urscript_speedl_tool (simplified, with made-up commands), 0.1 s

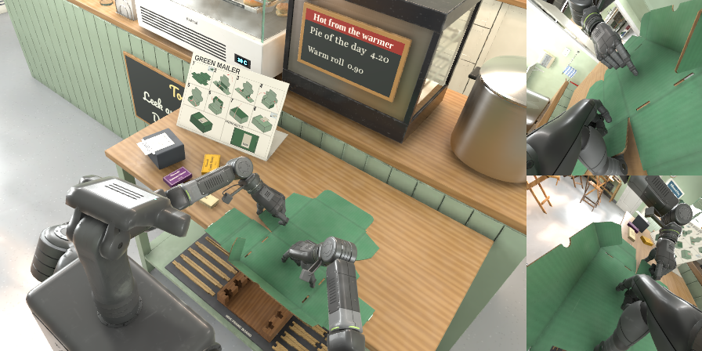R 152 1083 714, 0 100 1, -68 -1 73, 72, tips 15 -13 122, 15 103 124, 7 44 75, -10 40 66, -22 39 60. L 84 1087 906, 20 98 5, -83 14 55, 29, tips 16 -17 107, 16 -77 107, 7 -44 75, -10 -40 66, -21 -39 59. Base. Camera 1896, 3 70 72, 100 -5 0

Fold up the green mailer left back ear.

right: speedl(in_tool([0.000, 0.000, 0.000, 0.00, 0.00, 0.00]), a=5)
right: rq_move(104)
right: set_thumb([0.000, 0.000, 0.000])
right: set_index([0.000, 0.000, 0.000])
right: set_middle([0.000, 0.000, 0.000])
right: set_ring([0.000, 0.000, 0.000])
right: set_little([0.000, 0.000, 0.000])
left: speedl(in_tool([0.007, -0.133, -0.074, 0.00, 0.00, 0.00]), a=5)
left: rq_move(179)
left: set_thumb([0.000, 0.000, 0.000])
left: set_index([0.000, 0.000, 0.000])
left: set_middle([0.000, 0.000, 0.000])
left: set_ring([0.000, 0.000, 0.000])
left: set_little([0.000, 0.000, 0.000])
set_base([0.000, 0.000, 0.00])
